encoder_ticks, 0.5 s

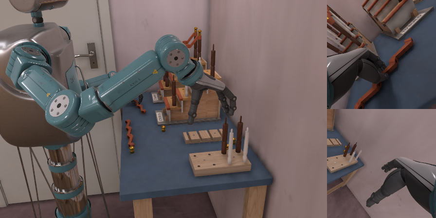R joints 63 57 -26 76 71 -83 -11, 548 -459 1257, 5 2 -100, 96 26 6, 96, tips 15 -12 123, 21 106 124, 4 106 125. L joints -6 17 39 85 55 -56 -53, 370 508 895, 20 -1 -98, -98 4 -20, 8, tips 16 -34 124, 24 -57 125, 6 -56 126. Torso joints 471. Base. Camera 346 -1124 1597, 10 90 -42, 99 -13 -4
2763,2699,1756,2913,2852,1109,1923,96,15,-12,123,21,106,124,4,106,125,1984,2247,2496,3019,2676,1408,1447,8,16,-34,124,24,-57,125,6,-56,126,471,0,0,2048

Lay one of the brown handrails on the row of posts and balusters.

2764,2698,1755,2912,2852,1109,1923,96,15,-12,123,21,106,124,4,106,125,2007,2255,2475,3112,2615,1337,1581,0,16,-49,119,23,-50,122,5,-47,122,471,0,0,2048
